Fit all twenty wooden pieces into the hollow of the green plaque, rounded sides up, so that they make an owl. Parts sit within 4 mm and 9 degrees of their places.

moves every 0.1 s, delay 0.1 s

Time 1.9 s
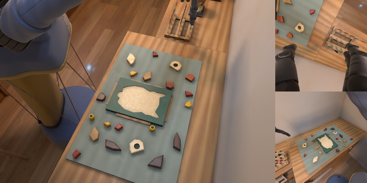C556 R564657477500600500495500600152t500408677i515590678m485590678e498547390

R499499501
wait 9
B499501496
B497505485
R498498501 B494511471
B490516457
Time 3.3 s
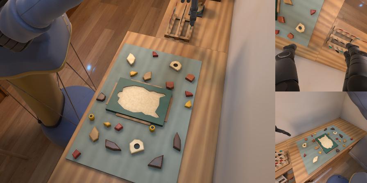C556 R564657474500600500497500600152t500408677i515590678m485590678e496547388

B488520445
B486523435
B485526428
B484527424
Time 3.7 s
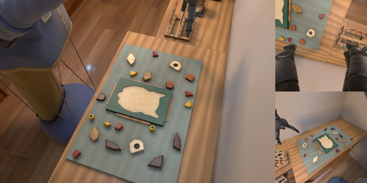C556 R558657452500600500512500599152t500408677i515590678m485590678e479547377

B484528423
B485527426
B486525433
B488521442
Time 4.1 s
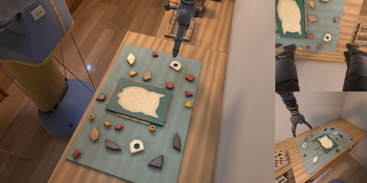C556 R545657421500600500533500594152t500408677i515590678m485590678e451547366

B490517452
B492512466
B495506481
hold
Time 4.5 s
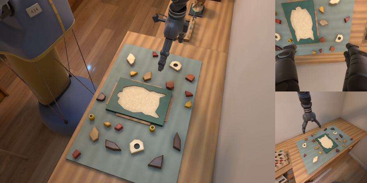C556 R534657403500600500546499589152t500408677i515590678m485590678e432547361

hold
hold
hold
hold
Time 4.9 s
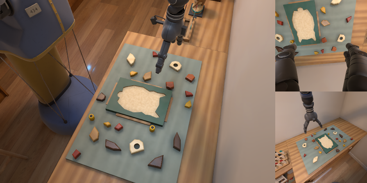C556 R533657402500600500547500588152t500408677i515590678m485590678e431547361

hold
hold
hold
R500497502t500508500i500492500m500492500
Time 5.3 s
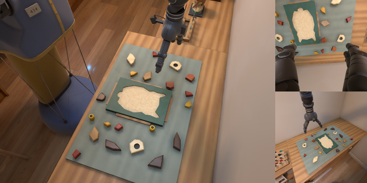C556 R532657402500600500547500588152t500408677i515590678m485590678e431547361

R499495502t500512500i500488500m500488500
R497494500t500511500i500489500m500489500
R495496497500499500500t500509499i500490499m500490499
R490502490500497500500t500507500i500489500m500489500
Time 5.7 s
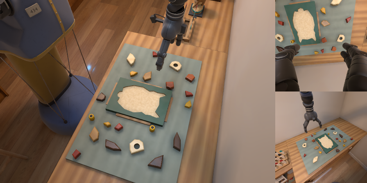C556 R532656402500600500547500588136t500420677i515578679m485578679e430546361

R484510484500495500500t500506500i500489500m500489500
R476521476500493500500t500506500i500488500m500488500
R471529471500492500500t500507500i500489500m500489500e482510470
R467533467500492501500t500507500i500489500m500489500
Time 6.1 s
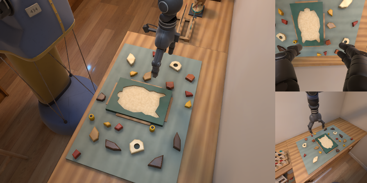C556 R524662393500600500540500592115t500428677i515565678m485565678e425548354

R466534466500491500500t500508500i500488500m500488500
R465536465500490500500t500508500i500488500m500488500e477516466
R466535465500490500500t500509500i500488498m500488498
R466534465499491500500t500509500i500488492m500488492e477528462
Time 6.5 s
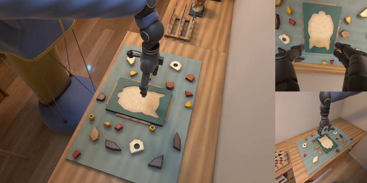C556 R510677378500600500527500596092t500437677i515551678m485551678e415553339

R466535465499491500500t500509499i500488486m500488486e476534459
R465536464500490500500t500509499i500488484m500488484e474536461
R466535465500490500500t500509498i500489489m500489489e472538462
R466535466500491501500t500512491i500490495m500490495
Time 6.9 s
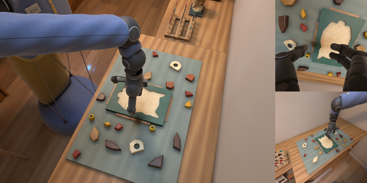C556 R496693363501600500513500599065t500448676i515535663m485535663e404564324

R468533468499491501500t500512487i500490499m500490499
R473527472499492500500t500512484i500494499m500494499e475531474
R478522478500494500500t500511489i500495499m500495499e477532476
R484515485500496500500t500509495e485522485
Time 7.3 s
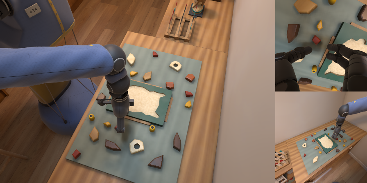C556 R484706349500600500501500600039t500463662i515525660m485525660e392577311

R490509492t500507499i500498500m500498500
R496502498t500506500
Rt500506500
R500498501
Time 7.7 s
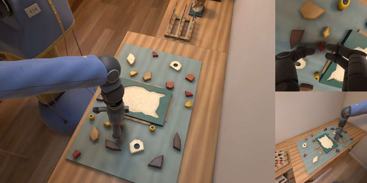C556 R480710346500600500498500600029t500472659i515523660m485523660e387582307

hold
Rt500500499i500499499m500499499
Rt500501500i500501500m500501500
Rt500500501i500501500m500500501
R499497502t500500501i500500501m500500501
hold
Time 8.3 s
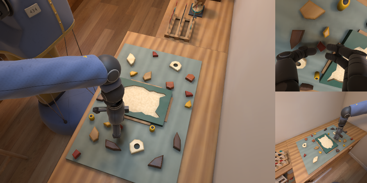C556 R480710346500600500498500600025t500476659i515523660m485523660e387582307

hold
hold
R501500500
R502502499500501500500
R501505499
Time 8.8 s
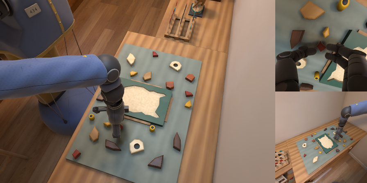C556 R480709346500600500498500600025t500475659i515523660m485523660e387582307

R500508500
R500509501
R500508502
R500505502
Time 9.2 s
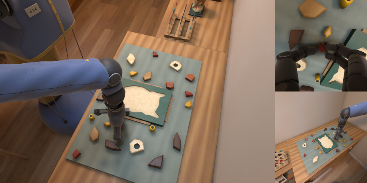C556 R481713345500600500499500600025t500475659i515523660m485523660e388584307

hold
R499500501
R499499501
hold
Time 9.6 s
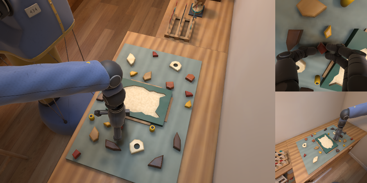C556 R481715345500600500499500600025t500475659i515523660m485523660e389586306

hold
Rt500505500i500494500m500494500
hold
Rt500505500
Rt500504500i500497500m500497500
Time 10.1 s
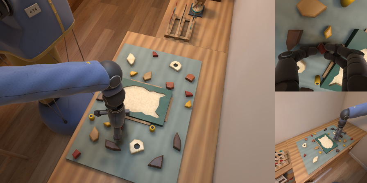C556 R481715345500600500499500600018t500479659i515519661m485519661e389586306

R500497501t500503497i500496498m500496498
R500495501t500507495i500493496m500493496
R500492502t500508493i500491495m500492495
R499491502t500508495i500493496m500493496
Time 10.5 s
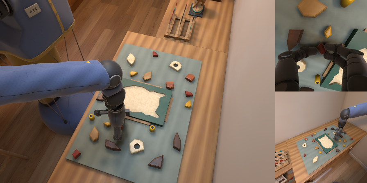C556 R481714345500600500499500600017t500479659i515518661m485518661e389585306

R499493501t500509495i500492496m500492496
Rm500493497
Rt500508496i500493497
hold
R500498502
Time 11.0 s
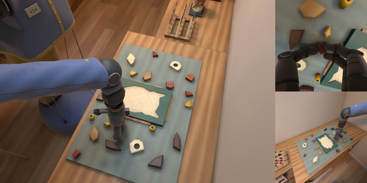C556 R481712345500600500499500600017t500479659i515518660m485518660e388584306

R500495502
R500492502
R501489503t500507496m500494497e501494503
R504487507
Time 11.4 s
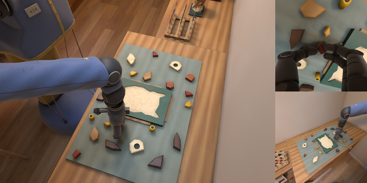C556 R481710345500600500499500600017t500479659i515518661m485518660e388584307

R511487514i500494497
R517490521499499500500
R525495530
R531498538500498500500e539499519
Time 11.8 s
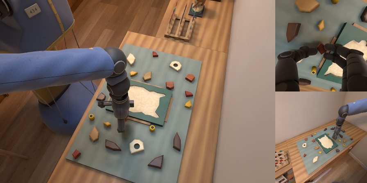C556 R486706351500600500498500600017t500479659i515518661m485518660e392580310

R534500542500498500500e543499523
R534501541500498500500e542501523
R529504536500498500500e536505520
R523505529e529507516
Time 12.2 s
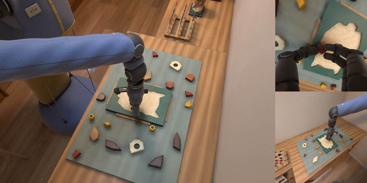C556 R501707368499600500496500600017t500479659i515518661m485518660e410579319

R515504520500499499500e519507510
R509502512e511504506
R503501506
hold
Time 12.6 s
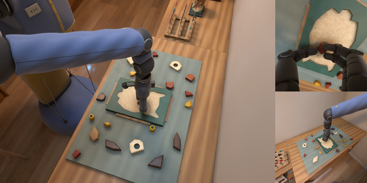C556 R506709375500600499494501600017t500479659i515518661m485518660e419581325

hold
hold
R500499502500499500500
R500499503500498500500
R500501503
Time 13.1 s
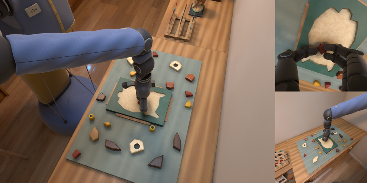C556 R507709375500600500494500600017t500479659i515518661m485518660e419581325

R499503502
R499504501
R500504501
R500503501
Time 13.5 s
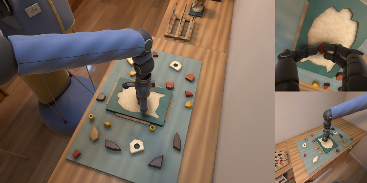C556 R507711376500600500493500600017t500479659i515518661m485518660e420582325

R500502501
hold
hold
R499499501
